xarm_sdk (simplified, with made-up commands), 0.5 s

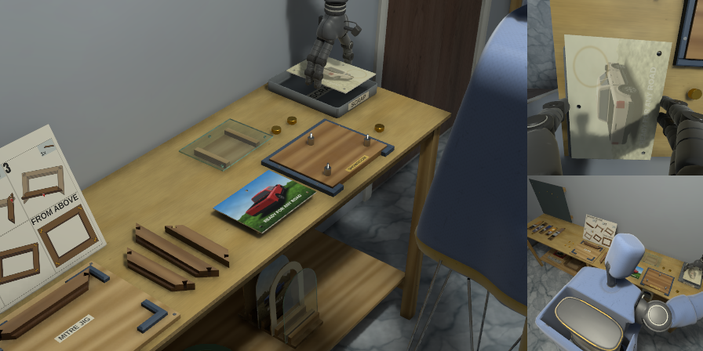R 820 -454 83, -1 3 -100, -1 100 3, 145, tips 0 -84 177, 15 83 179, -15 83 178. Base. Camera -494 1402 1253, 53 -63 -56, -76 -65 0
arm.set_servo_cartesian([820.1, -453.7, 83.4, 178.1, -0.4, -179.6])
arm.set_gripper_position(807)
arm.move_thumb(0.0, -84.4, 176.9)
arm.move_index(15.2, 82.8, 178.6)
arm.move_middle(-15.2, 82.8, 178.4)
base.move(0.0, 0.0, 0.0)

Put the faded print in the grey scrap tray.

arm.set_servo_cartesian([822.6, -457.0, 66.8, 178.6, 0.2, -180.7])
arm.set_gripper_position(724)
arm.move_thumb(0.0, -68.5, 180.3)
arm.move_index(15.2, 70.5, 181.6)
arm.move_middle(-15.2, 69.3, 181.3)
